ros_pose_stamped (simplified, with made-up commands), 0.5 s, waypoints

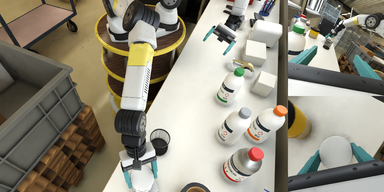R 862 -281 76, 38 0 -93, 2 -100 0, 86. L 422 260 223, 55 -83 -7, -79 -55 27, 110. Camera 1025 -338 773, -58 21 -78, 33 94 1
right_pose: {position: {x: 0.8620, y: -0.2805, z: 0.0756}, orientation: {x: -0.981, y: -0.009, z: -0.193, w: 0.001}}
right_gripper: {position: 0.0855}
left_pose: {position: {x: 0.4217, y: 0.2598, z: 0.2226}, orientation: {x: 0.686, y: -0.256, z: 0.552, w: 0.400}}
left_gripper: {position: 0.1100}

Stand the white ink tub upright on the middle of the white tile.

right_pose: {position: {x: 0.8615, y: -0.2802, z: 0.0718}, orientation: {x: -0.981, y: -0.009, z: -0.193, w: 0.001}}
right_gripper: {position: 0.1096}
left_pose: {position: {x: 0.4218, y: 0.2599, z: 0.2225}, orientation: {x: 0.685, y: -0.256, z: 0.552, w: 0.400}}
